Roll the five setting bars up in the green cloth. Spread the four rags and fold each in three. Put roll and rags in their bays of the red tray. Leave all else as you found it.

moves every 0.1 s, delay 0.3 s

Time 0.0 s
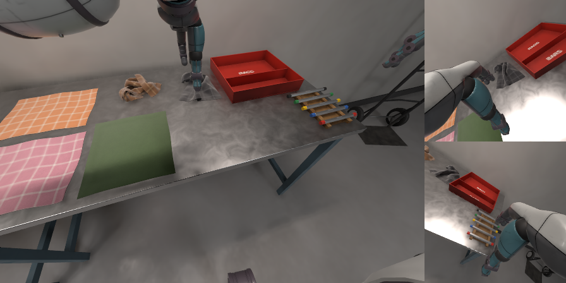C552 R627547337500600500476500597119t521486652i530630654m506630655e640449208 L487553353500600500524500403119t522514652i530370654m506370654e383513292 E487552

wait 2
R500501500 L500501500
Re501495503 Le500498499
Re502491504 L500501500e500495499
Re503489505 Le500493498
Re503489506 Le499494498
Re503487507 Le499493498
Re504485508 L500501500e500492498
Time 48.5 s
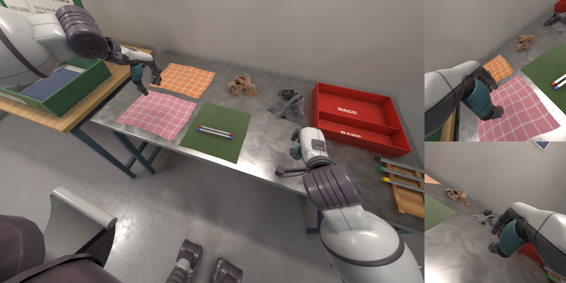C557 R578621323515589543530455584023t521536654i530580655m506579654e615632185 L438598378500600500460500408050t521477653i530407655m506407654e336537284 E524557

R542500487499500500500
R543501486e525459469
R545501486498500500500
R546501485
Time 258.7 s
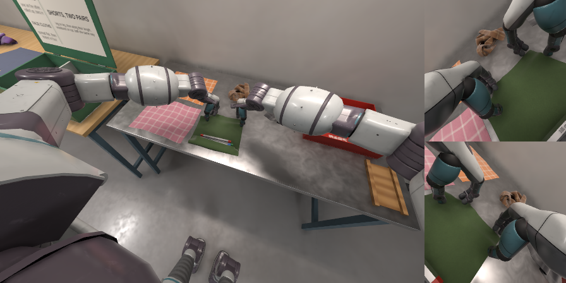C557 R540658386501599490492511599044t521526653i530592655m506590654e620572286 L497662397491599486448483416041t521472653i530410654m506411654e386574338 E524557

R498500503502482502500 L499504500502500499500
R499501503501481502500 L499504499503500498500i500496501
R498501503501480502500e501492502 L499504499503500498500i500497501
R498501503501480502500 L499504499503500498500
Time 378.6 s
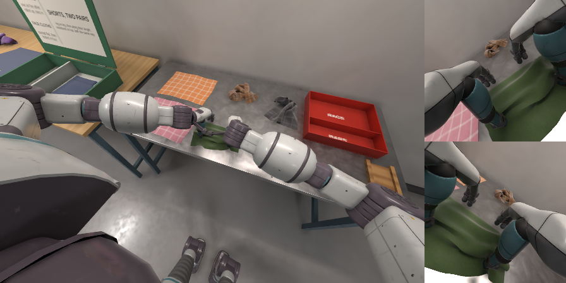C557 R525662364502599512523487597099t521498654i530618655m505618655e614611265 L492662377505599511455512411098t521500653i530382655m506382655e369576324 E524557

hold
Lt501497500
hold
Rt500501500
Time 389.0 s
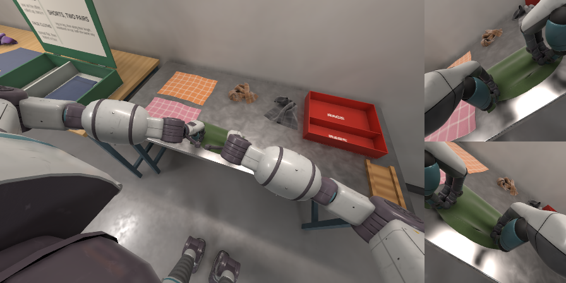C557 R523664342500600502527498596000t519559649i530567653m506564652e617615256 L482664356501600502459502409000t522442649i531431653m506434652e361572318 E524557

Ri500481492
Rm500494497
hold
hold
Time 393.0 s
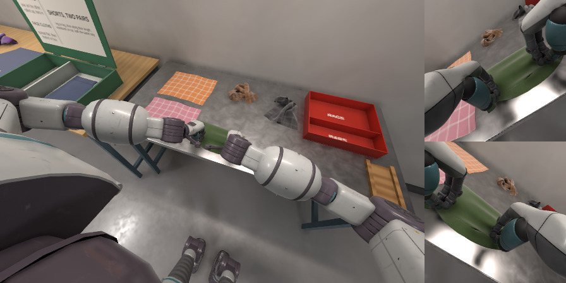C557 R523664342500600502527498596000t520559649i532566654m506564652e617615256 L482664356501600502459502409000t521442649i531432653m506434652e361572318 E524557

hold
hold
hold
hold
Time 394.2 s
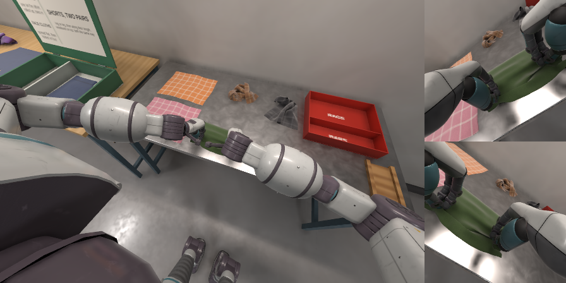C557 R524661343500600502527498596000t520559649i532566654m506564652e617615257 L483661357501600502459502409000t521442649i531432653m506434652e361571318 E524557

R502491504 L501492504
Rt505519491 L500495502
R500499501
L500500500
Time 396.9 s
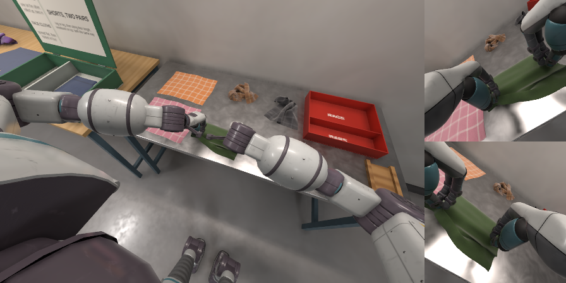C557 R525654346500600502527498596000t521549654i530566655m506565655e618611260 L484654360501600501459502409000t521442649i531432653m506434652e361569319 E524557

R499501495501502500500t500488500i500512500m500511500
R499502495t500488500i500512500m500511500
R499502495501502500500t500488500i500512500m500511500
R499501496t500491500i500509500m500509500
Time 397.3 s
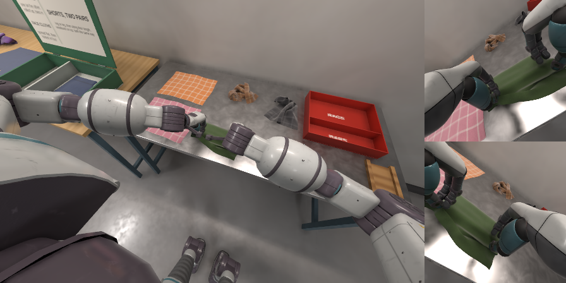C557 R524655345500600502529498596022t521537654i530579655m506580654e617612260 L484654360501600501459502409000t521442649i531432653m506434652e361569319 E524557

R499502496500501499500t500494500
R499503497500501499500
R500503498500501500500
R500504499
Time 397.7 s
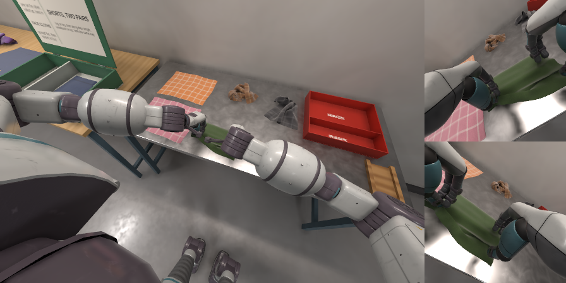C557 R524655343500600503531497595050t521523654i530593655m506593654e617613259 L484654360501600501459502409000t521442649i531432653m506434652e361569319 E524557

R500505500
R500508500
R500510500e500501499
R500512499e500501498
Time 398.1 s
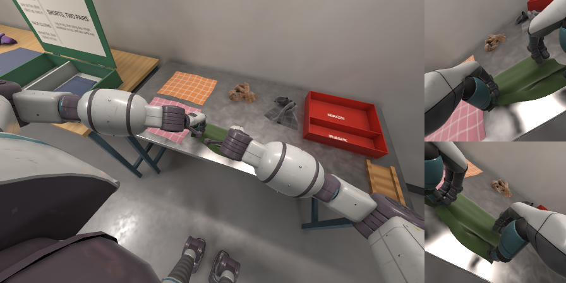C557 R524656342501600503532497595055t521520654i530595655m506596655e616614258 L484654360501600501459502409000t521442649i531432653m506434652e361569319 E524557

R500512500
R500511500
R500511500 L500501500
R500506501 Li498517493
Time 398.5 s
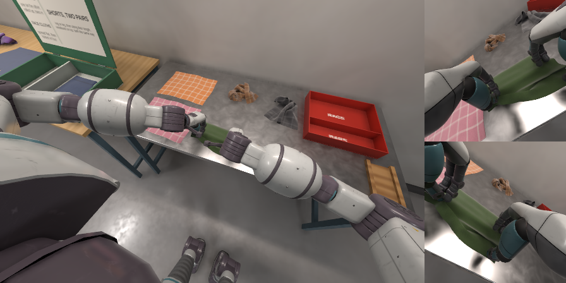C557 R524660342501600503532497595055t521520654i530595655m506596655e616615257 L484654360501600501459502409000t521442649i531432653m506434652e361569319 E524557

R500504500 Lm500503499
Lt501510505i499499502m500496504
Lt501508505i500502501m500499503
Lt501506504i501503500m500500502
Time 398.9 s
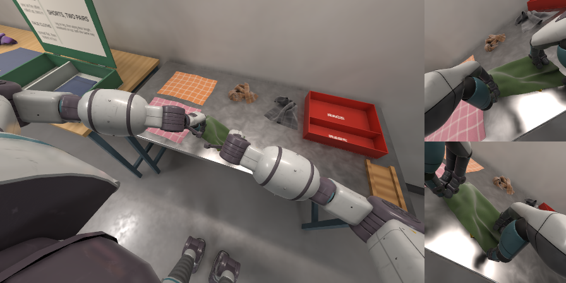C557 R524663342501600503532497595056t521520653i530596655m506595654e616616256 L484654360501600501459502409000t521441648i530431653m506436651e361569319 E524557

Rt501502500i500498500m500499500 Lt501501501i500504499m499500500
Rm500498500 Lt502485495i500511496m500505498
Rt501503500i500497499 Lt503474489i499518493m501508496
Rm500498500 Li499518492m501508496
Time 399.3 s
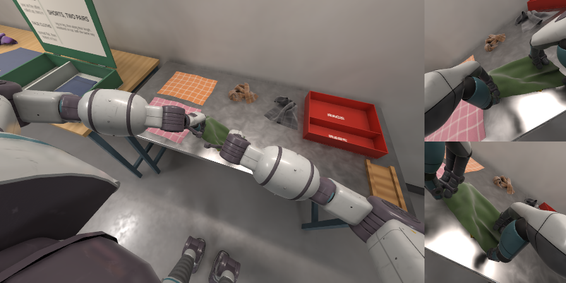C557 R524664342501600503532497595055t521520653i530596655m506596654e616616257 L484654360501600501459502409000t521448653i529431655m506434654e362569319 E524557

Rt501503500 Lt503483493i499513495m500505498
R500500501500500500500t501503500 Lt502491496i500508497m500502499
Lt501499499i501503499m500499501
Rt501502500 Lt500502500i501501500m500498501
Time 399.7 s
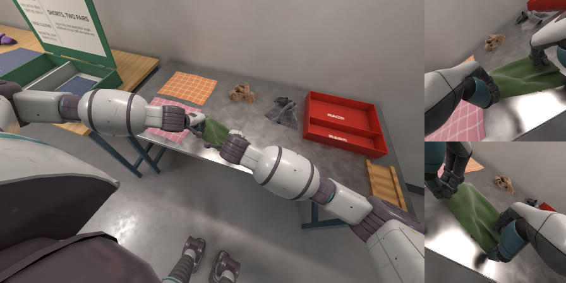C557 R524664342501600503532497595053t521521653i530593655m506594654e616616257 L484654360501600501459502409000t521445652i530434654m506437653e362569319 E524557

Rt501500500i500501501 L500500500
Rt500499500
Lt500499499
hold
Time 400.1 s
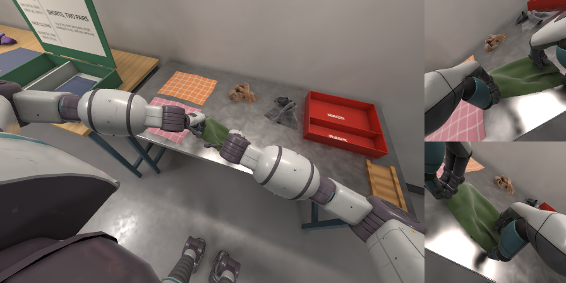C557 R524663342501600503532497595049t521523653i530593654m506593654e616616256 L484654360501600501459502409000t521447652i531434654m506437654e361569319 E524557

hold
hold
Rm500501501
Li499501499
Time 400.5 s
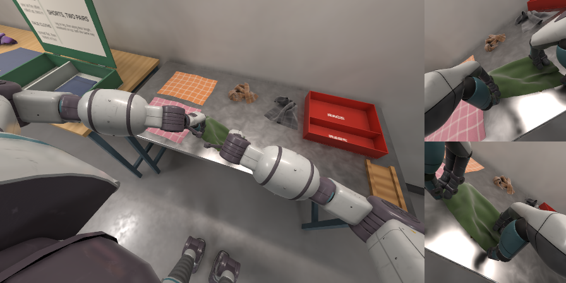C557 R524663342501600503532497595050t522523653i530594655m506593654e616616256 L484654360501600501459502409000t521448652i531434655m506436654e361569319 E524557

Lt501498500
hold
Li500502500
Li500502500
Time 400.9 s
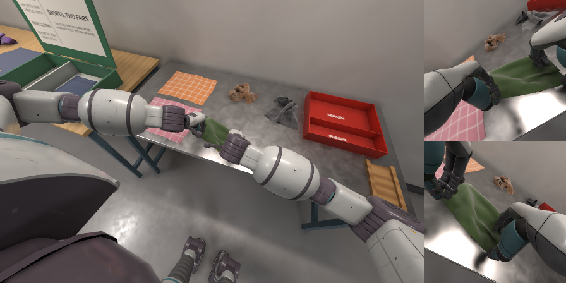C557 R524663342501600503532497595050t522523653i530594655m506593655e616616256 L484654360501600501459502409000t521449652i531434655m506436654e361569319 E524557

Rm500501500 Lt501498500m500501500
hold
Lt501497500i499502499
R500501500
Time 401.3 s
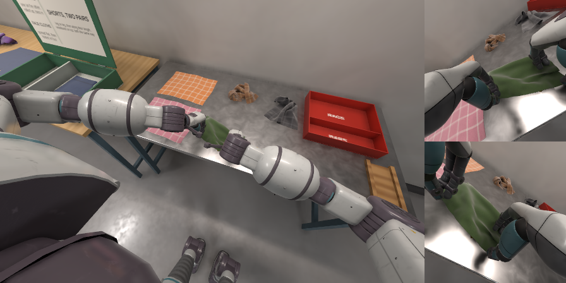C557 R524663342501600503532497595050t522523653i530594655m506593655e616616256 L484654360501600501459502409000t521448652i530433655m506436654e361569319 E524557

hold
Li500503499
Rm500500499
Lt501498499i500502500
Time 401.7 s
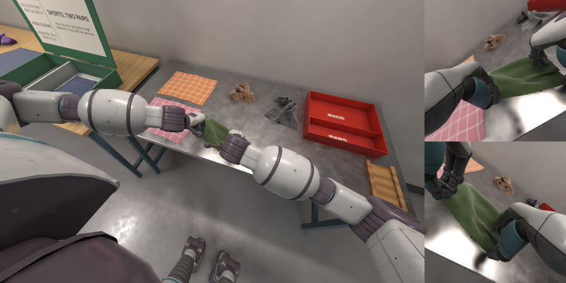C557 R524663342501600503532497595051t522523653i530594655m506594655e616616256 L484654360501600501459502409000t521448653i530433655m506436654e361569319 E524557

hold
Ri500500499
Li500503499
Rt499499500m500500501
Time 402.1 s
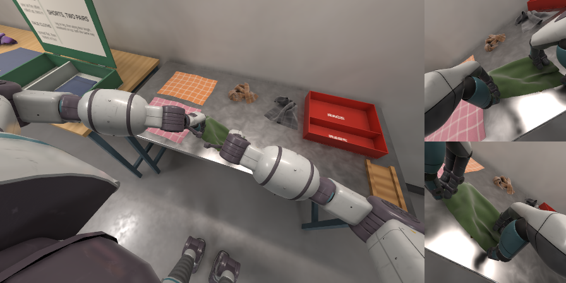C557 R524663342501600503532497595051t522523653i530594655m506594654e616616256 L484654360501600501459502409000t521448653i530433655m506436654e361569319 E524557

hold
hold
Rt500499500
Li500502499
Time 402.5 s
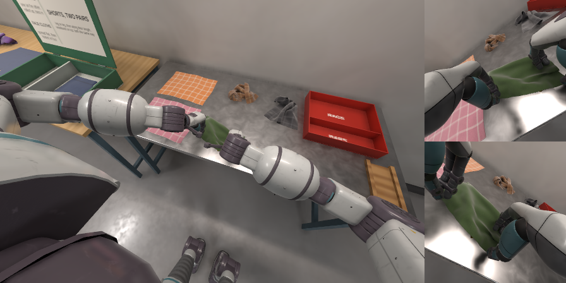C557 R524663342501600503532497595051t521523653i530594654m506594654e616616256 L484654360501600501459502409000t521448653i530434655m506436654e361569319 E524557

hold
hold
hold
hold
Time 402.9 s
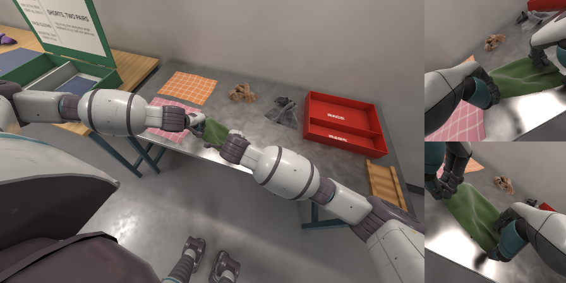C557 R524663342501600503532497595051t521522653i530594654m506594655e616616256 L484654360501600501459502409000t521448653i530434655m506436654e361569319 E524557

hold
hold
hold
hold
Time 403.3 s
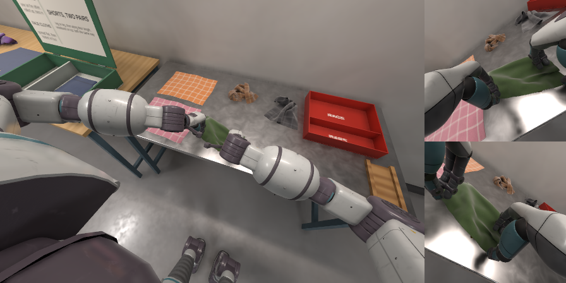C557 R524663342501600503532497595051t521522653i530594654m506594655e616616256 L484654360501600501459502409000t521448653i530434655m506436654e361569319 E524557

Rt501500500
hold
hold
hold
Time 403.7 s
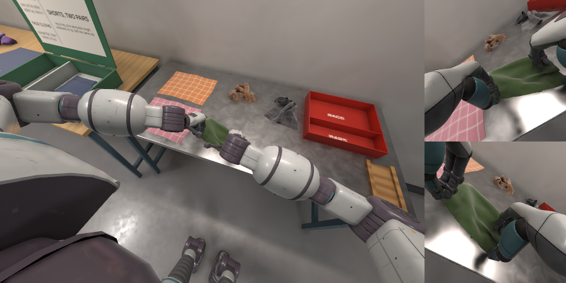C557 R524663342501600503532497595051t521522653i530594654m506594655e616616256 L484654360501600501459502409000t521448653i530434655m506436654e361569319 E524557

hold
hold
hold
Rt500501500
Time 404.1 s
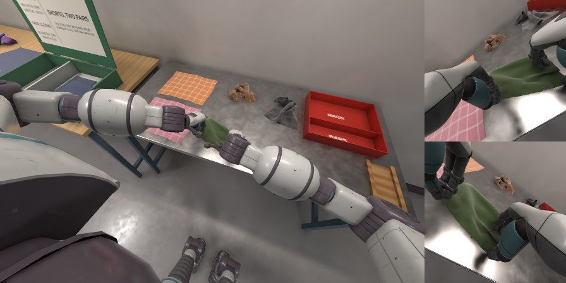C557 R524663342501600503532497595051t522522653i530594654m506594655e616616256 L484654360501600501459502409000t521448653i530434655m506436654e361569319 E524557

hold
hold
hold
hold
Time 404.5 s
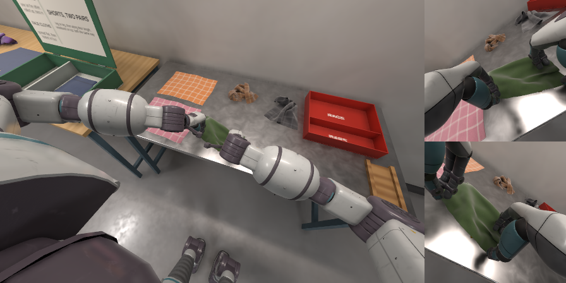C557 R524663342501600503532497595051t522522653i530594654m506594655e616616256 L484654360501600501459502409000t521448653i530434655m506436654e361569319 E524557

hold
hold
Rm500501500
hold
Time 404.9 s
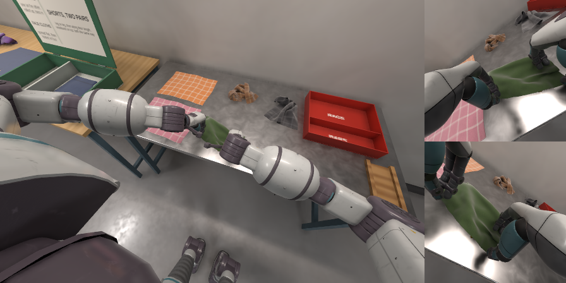C557 R524663342501600503532497595051t522523653i530594654m506594655e616616256 L484654360501600501459502409000t521448653i530434655m506436654e361569319 E524557

hold
hold
hold
Rt499500500
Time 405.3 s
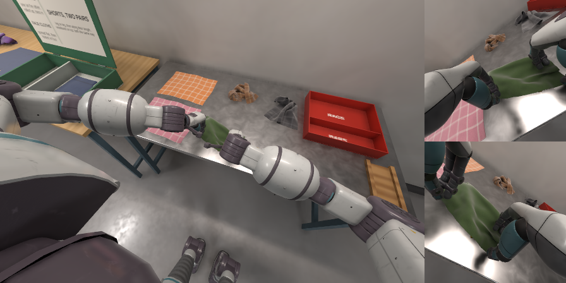C557 R524663342501600503532497595051t522523653i530594654m506594654e616616256 L484654360501600501459502409000t521448653i530434655m506436654e361569319 E524557

hold
hold
Rm501500500
hold
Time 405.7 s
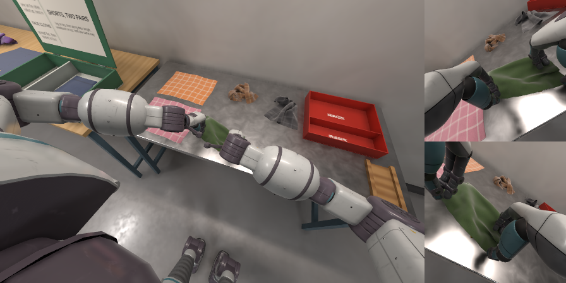C557 R524663342501600503532497595051t521523653i530594654m506594654e616616256 L484654360501600501459502409000t521448653i530434655m506436654e361569319 E524557

hold
hold
Rt500499500m499500500
hold
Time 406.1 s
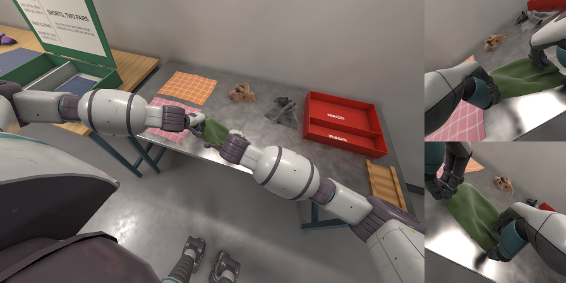C557 R524663342501600503532497595051t521523653i530594654m506594654e616616256 L484654360501600501459502409000t521448653i530434655m506436654e361569319 E524557

hold
hold
Rt501500500
hold
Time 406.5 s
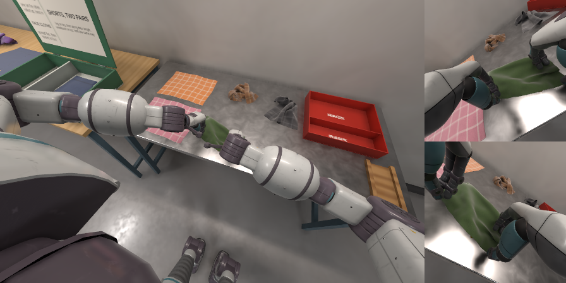C557 R524663342501600503532497595051t521522653i530594654m506594654e616616256 L484654360501600501459502409000t521448653i530434655m506436654e361569319 E524557

hold
Rm500499500
hold
hold
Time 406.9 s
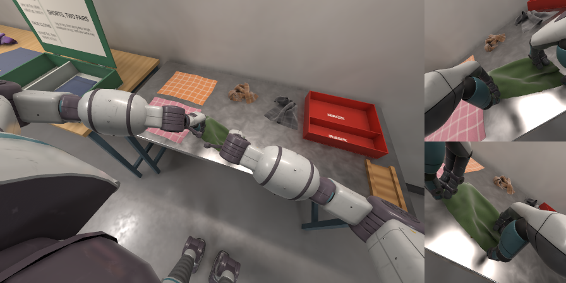C557 R524663342501600503532497595051t521522653i530594654m506594654e616616256 L484654360501600501459502409000t521448653i530434655m506436654e361569319 E524557

hold
hold
hold
hold
Rm500501500 Li500501500
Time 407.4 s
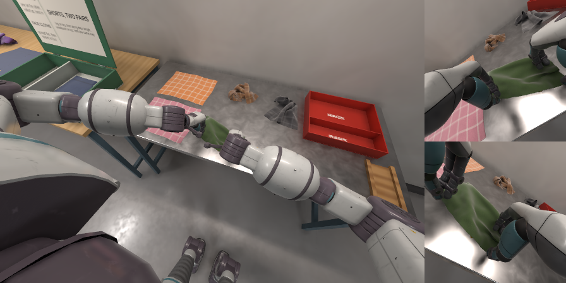C557 R524663342501600503532497595051t521522653i530594654m506593654e616616256 L484654360501600501459502409000t521448653i530434655m506436654e361569319 E524557

hold
Li500502499
hold
Rm500500501
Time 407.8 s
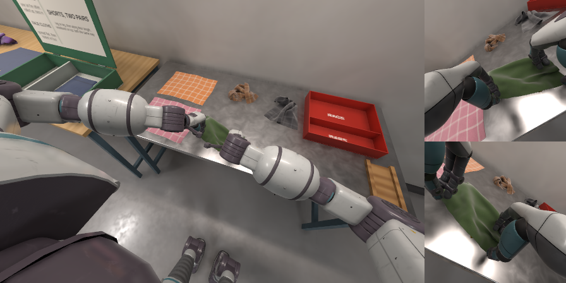C557 R524663342501600503532497595051t522522653i530594654m506593654e616616256 L484654360501600501459502409000t521448653i530434655m506436654e361569319 E524557

hold
hold
hold
hold
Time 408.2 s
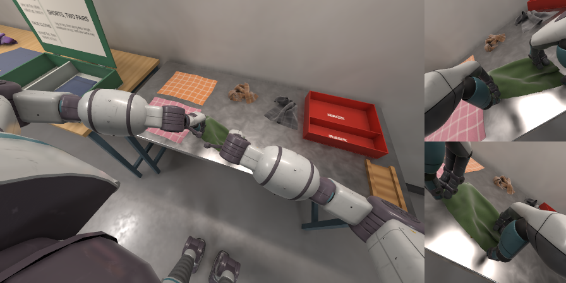C557 R524663342501600503532497595051t522522653i530594654m506594654e616616256 L484654360501600501459502409000t521448653i530434655m506436654e361569319 E524557

hold
hold
Rt500501501m500501500
hold
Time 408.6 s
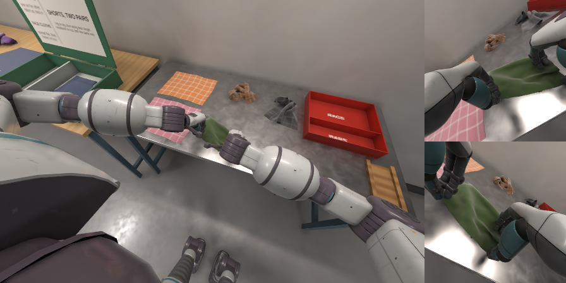C557 R524663342501600503532497595051t522522653i530594654m506593655e616616256 L484654360501600501459502409000t521448653i530434655m506436654e361569319 E524557

hold
hold
hold
Rt500500499
hold
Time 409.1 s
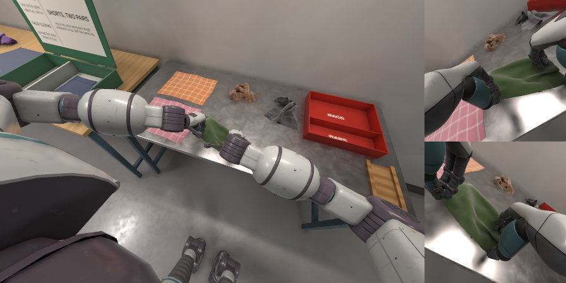C557 R524663342501600503532497595051t521523654i530594654m506594655e616616257 L484654360501600501459502409000t521448653i530434655m506436654e361569319 E524557

hold
Rt499499499m500500499
hold
hold
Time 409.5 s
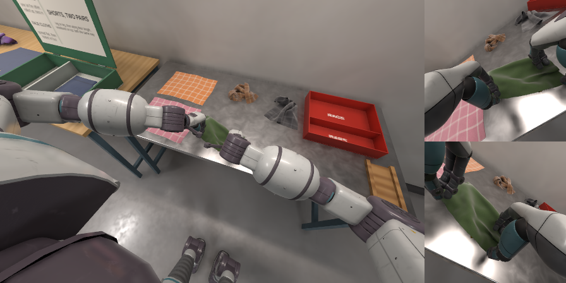C557 R524663342501600503532497595050t522523653i530594654m506594655e616616256 L484654360501600501459502409000t521448653i530434655m506436654e361569319 E524557

hold
Rt501501500
Rt501505500i500498500m500499500
Rt501509500i500495500m500498500
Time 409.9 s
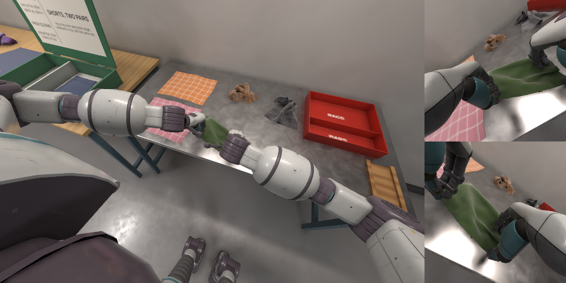C557 R524664342501600503532497595051t521522653i530594654m506594654e616616256 L484654360501600501459502409000t521448653i530434655m506436654e361569319 E524557

Rt501509499i500495500
Ri500496500m500498500
Rt500502500m500498500
Rt499499501
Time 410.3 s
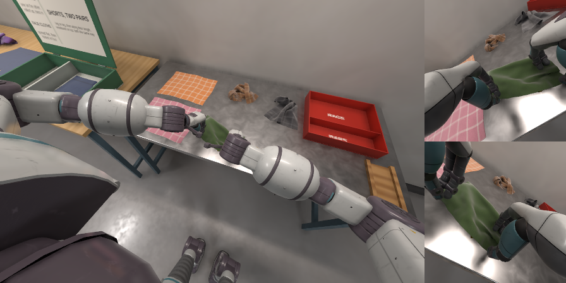C557 R524664342501600503532497595044t522528653i530591654m506592654e616616256 L484654360501600501459502409000t521448653i530434655m506436654e361569319 E524557

Rt499498501
Rm500498500
Rm500499501
Rt500499500
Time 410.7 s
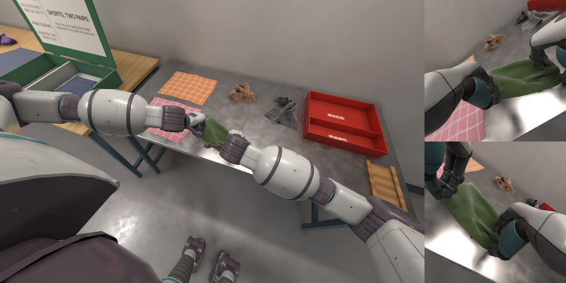C557 R524664342501600503532497595038t522531653i530588654m506590654e616616256 L484654360501600501459502409000t521448653i530434655m506436654e361569319 E524557

R500501499 Lt500505501i500495501m500493501
R500502499501500500500t500499500 L500499501500501500500t500521502i500486501m500484501
R500503500 L500498502500502500500t501528501i501475501m500470501
R500503500t500499500 L499497503500502500500t501529500i499473500m500477500
Rt500498500i500501500 L499497503500502500500i499481499m500484499
L500497504500502500500t500509499m500491499
